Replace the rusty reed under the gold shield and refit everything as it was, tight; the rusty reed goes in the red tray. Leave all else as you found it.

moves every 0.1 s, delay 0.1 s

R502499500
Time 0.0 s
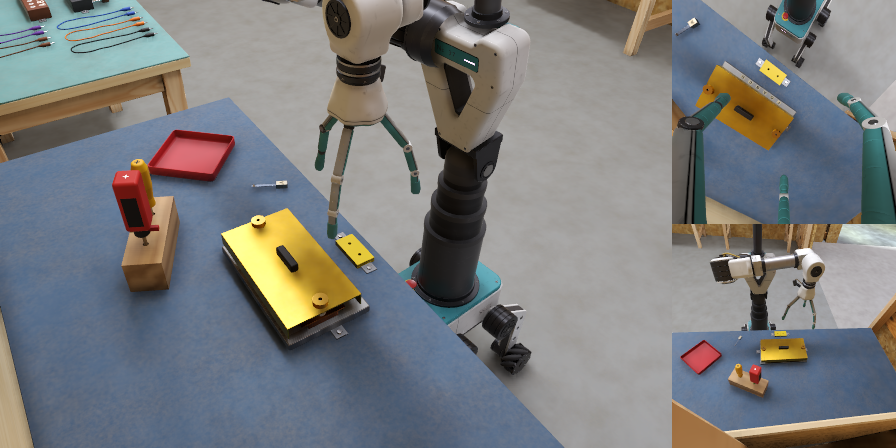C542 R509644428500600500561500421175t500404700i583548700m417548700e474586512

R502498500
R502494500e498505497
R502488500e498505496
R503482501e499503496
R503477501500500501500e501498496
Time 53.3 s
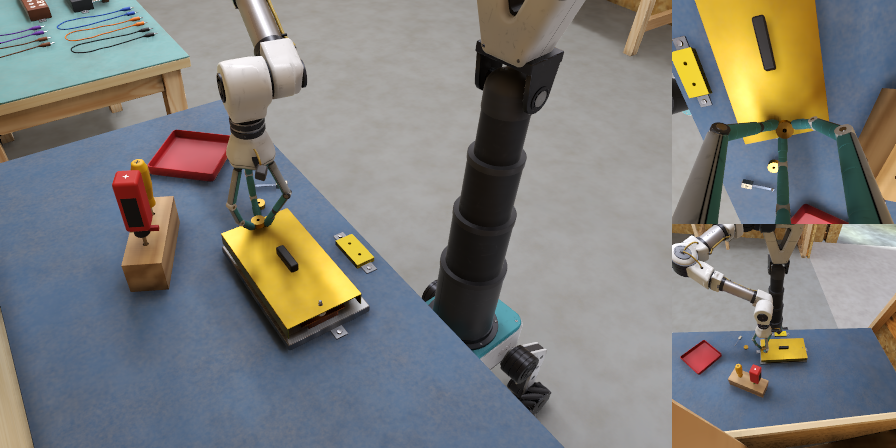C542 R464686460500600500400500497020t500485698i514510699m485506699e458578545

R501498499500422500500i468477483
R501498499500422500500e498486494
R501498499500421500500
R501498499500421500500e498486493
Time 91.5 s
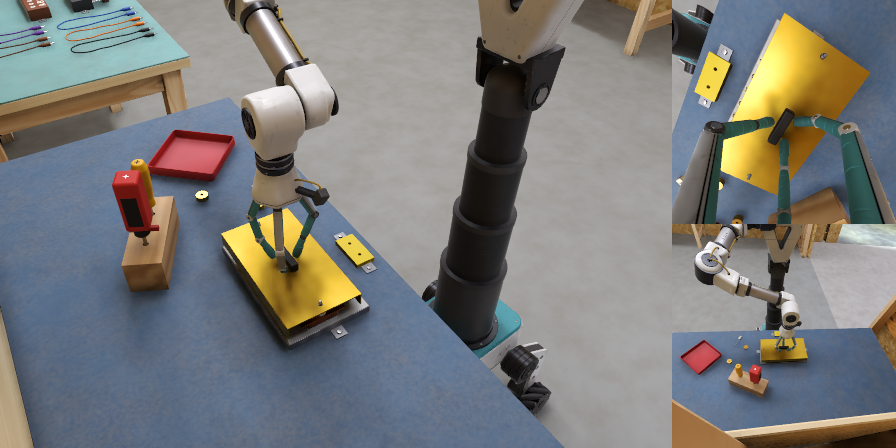C542 R478685434500600500415500447034t500477699i520512699m480512699e460579518

hold
Rt500504500i496498500m503498500
hold
Rt500505500i496498500m503498500
Rt500504500i496497500m503498500
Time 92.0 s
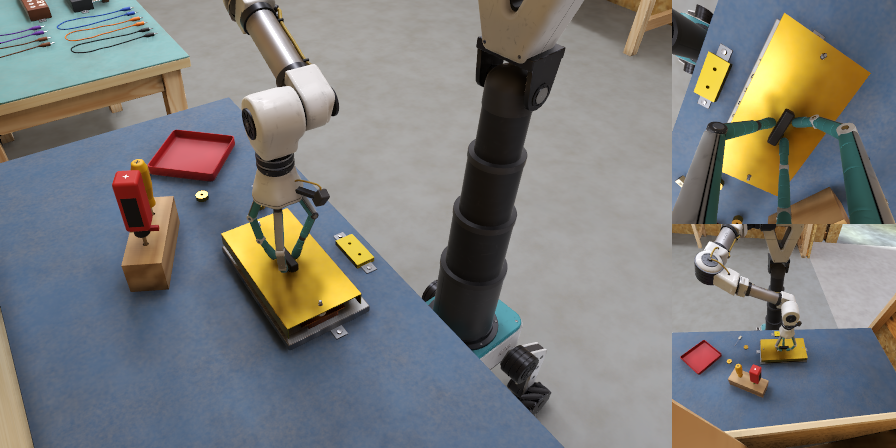C542 R478685434500600500415500447028t500480699i517510699m482510699e460579518

Rt500499500i496497500m503498500
Rt500499500i496497500m503498500
Ri495497500m503498501
Ri495497500m503498501
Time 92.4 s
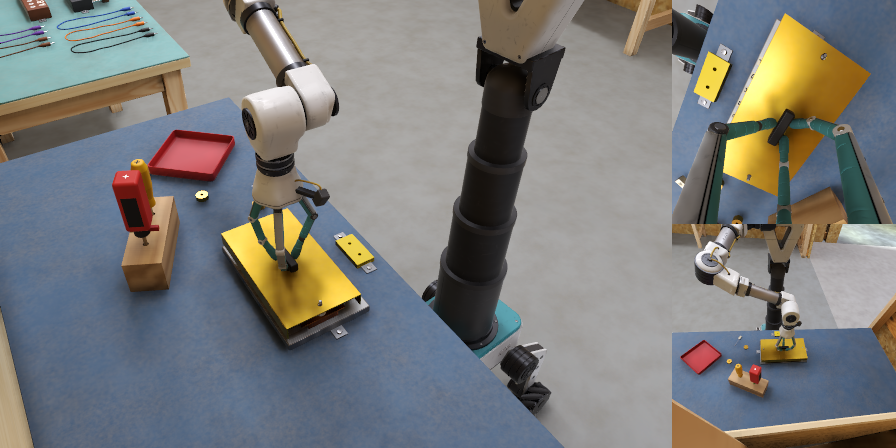C542 R478685434500600500415500447022t500480700i513508700m486508699e460579518

Ri495496500m504497500
Ri495496500m505497500
Ri494496499m501499500
Ri493495499
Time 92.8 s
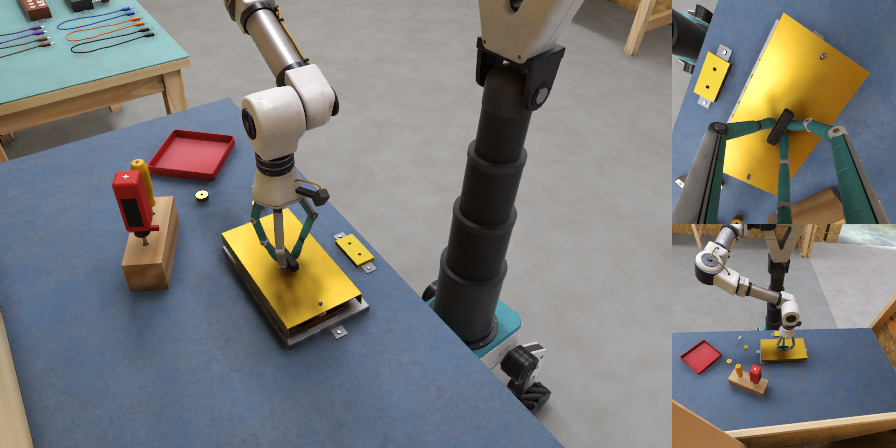C542 R478685434500600500415500447016t500480700i508506701m490506700e460579518

Rt500505498i495495497m506496497
Rt500510497i490492495m513492495
Rt500515495i483488490m517489492
Ri484487491m513490494
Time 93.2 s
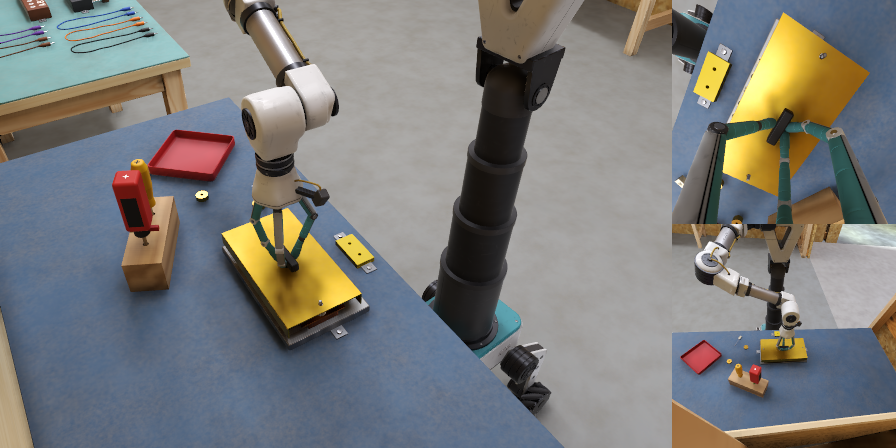C542 R478685434500600500415500447011t500481699i505505700m494506699e460579518

R502495500t500515496
R502489500t500514496
R501482500i486487493m511490495
R501477500e497487502
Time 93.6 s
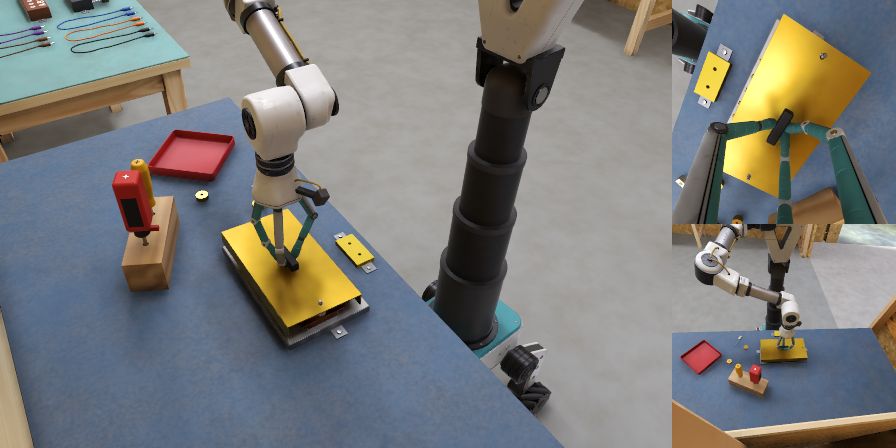C542 R478685434500600500415500447009t500481699i503505699m495505698e460579518

R502476500e497486502
R502476500e497486502
R501480500e498489501
Ri488487492m512490494
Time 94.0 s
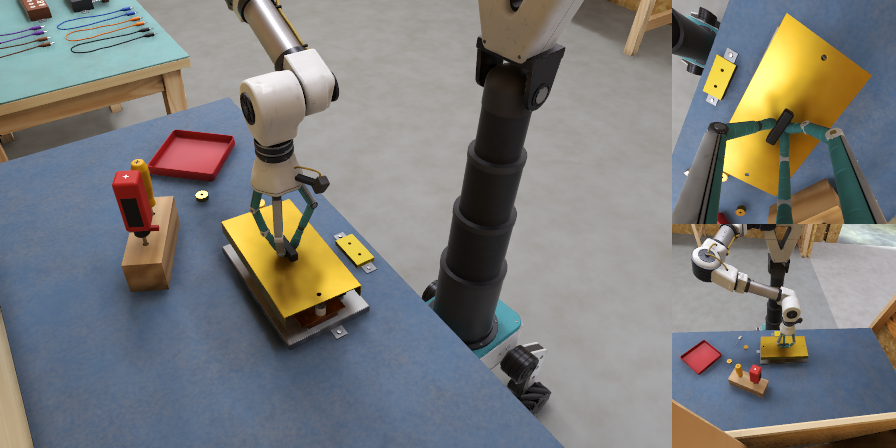C542 R478678434500600500415500447009t500481699i503505699m494505699e459575519

hold
R502496500
hold
Ri488486493m511489494
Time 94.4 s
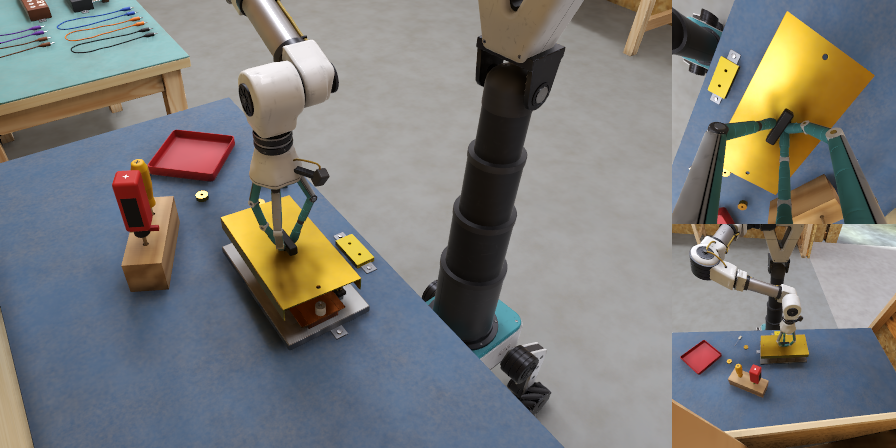C542 R478676434500600500415500447009t500481699i503504699m494504699e459573519

hold
hold
hold
hold
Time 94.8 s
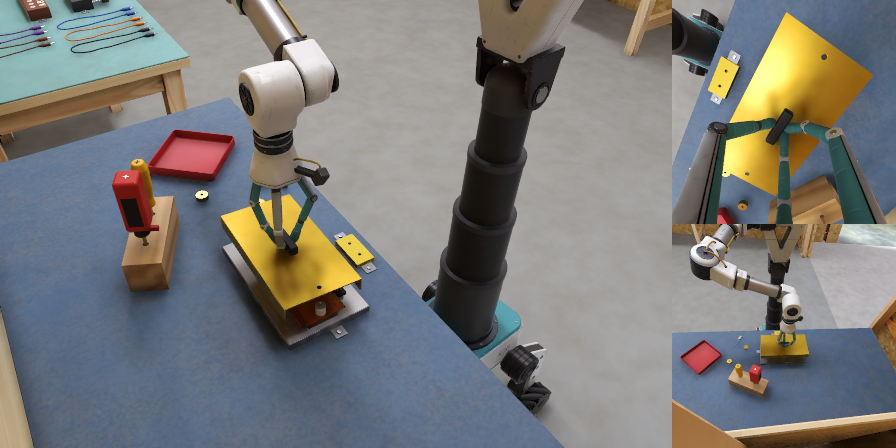C542 R478675434500600500415500447009t500480699i503504699m494504698e459573519

R502487499500495500500t500516495i489486493m510490495
R505477495500488501500
R517475479501477501500
R532481460501467501500
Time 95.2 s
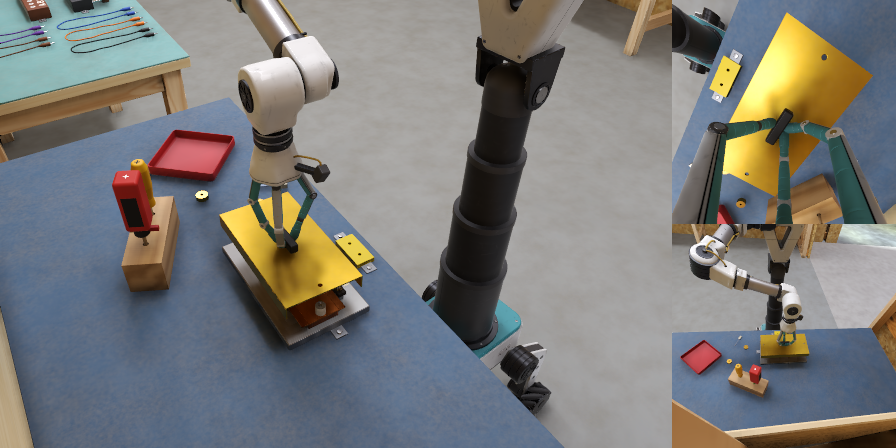C542 R478673434500600500417500444009t500480699i503504699m494504698e459571519

R545491444501461500500e520496437
R552497435501458500500e528499428
R555500433501457500500i490485494m509490496e534503428
R555501432501457500500e540506430
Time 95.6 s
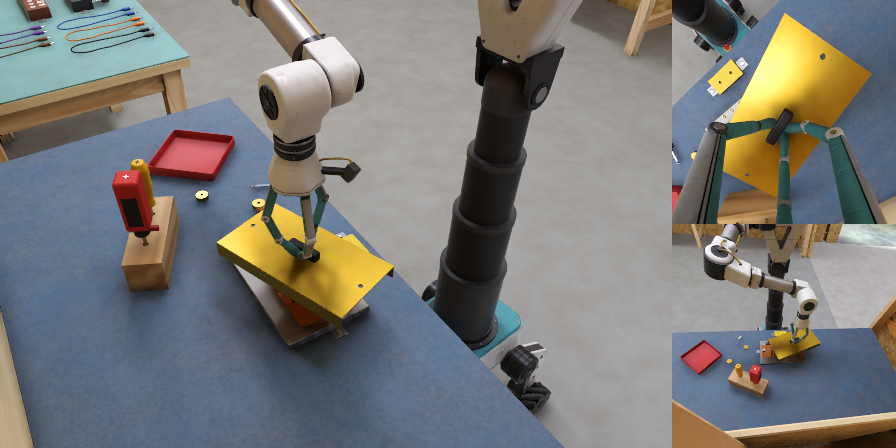C542 R488669419500600501445500417009t500480699i503504699m494504698e463569502

R555501433501457500500e546506431
R554503433501458500500e552508434
R554508434501457500500e559512437
R551516437500457500500e564518441
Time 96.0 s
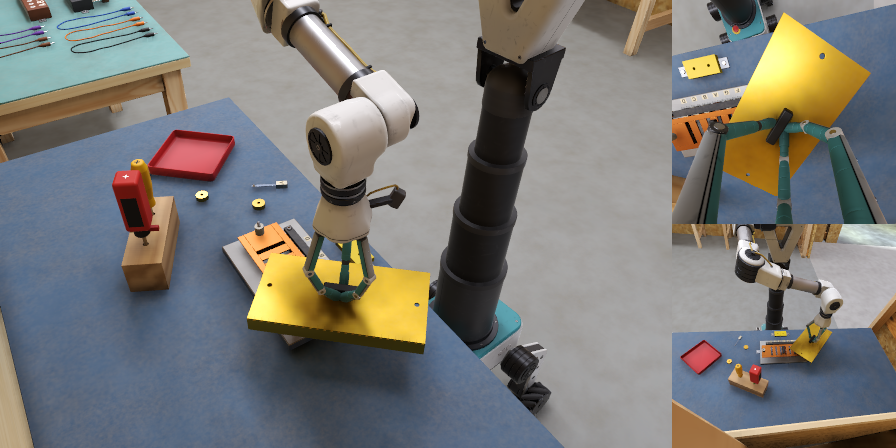C542 R505670397499600502490502401009t500480699i504504699m494504699e477571478

R543532448500458500500m508490495e563526452
R533545461500460500500e558531464
R519547478500468500500
R509539490500477500500t501517494m507490496
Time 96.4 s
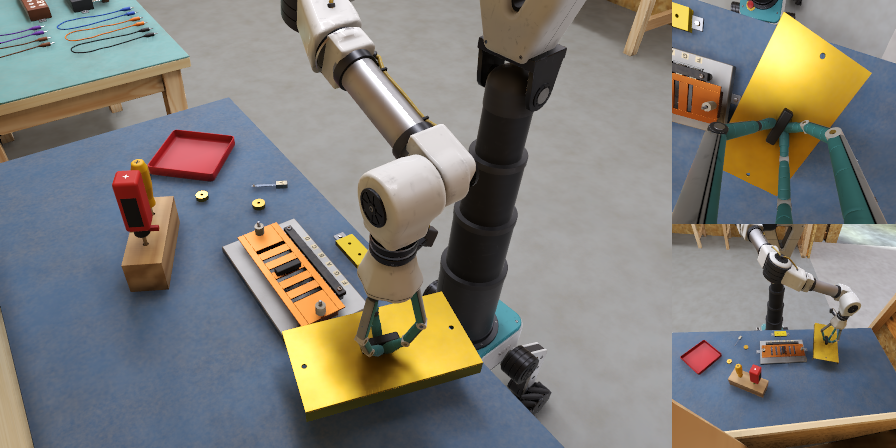C542 R519679378499600503535503406009t500480699i504504699m494504699e497578461

R503528497500487500500
R501519500
hold
hold
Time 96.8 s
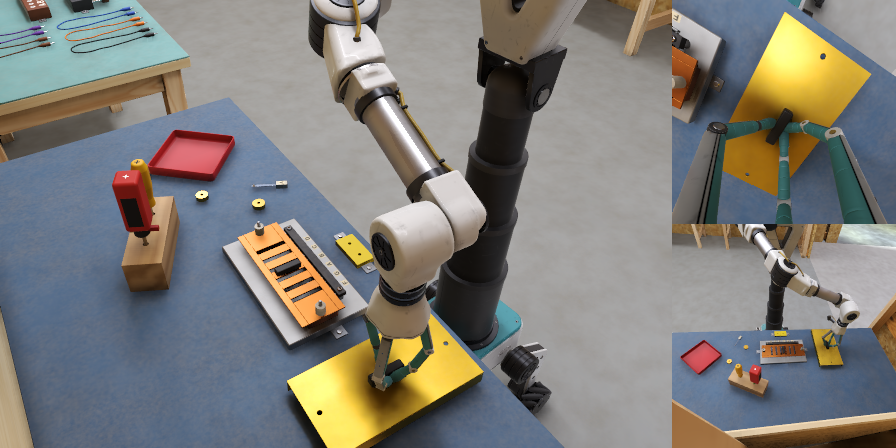C542 R521691375499600504554504416009t500480699i503504699m494504699e505586458

R500500502499500501500
hold
Rt501517494m506490496
hold
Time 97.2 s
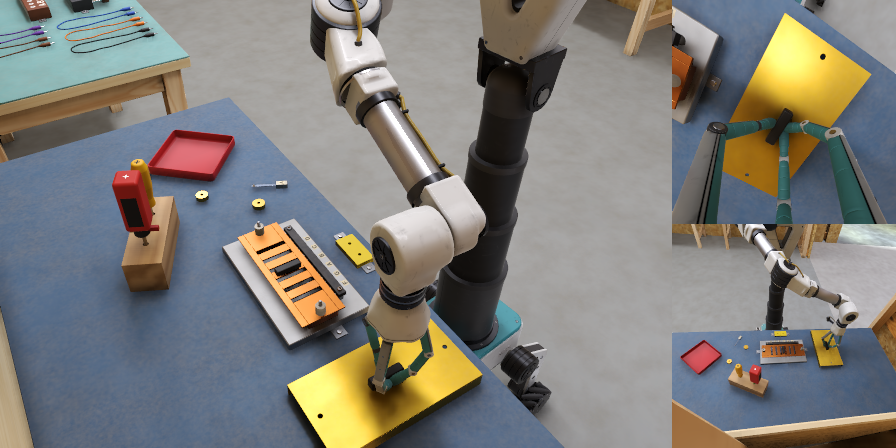C542 R521692375498600503554503416009t500480699i503504699m494504699e505587458

Rt500509497i495493497m503495498
Rt500500501i500501500m501500500
R501498500t500499500i501501500m499501500
R501497500t500499500i502500500m499501500
R502496500t500499500i502500500m498501500
R502494501t500498500i502501500m497501500
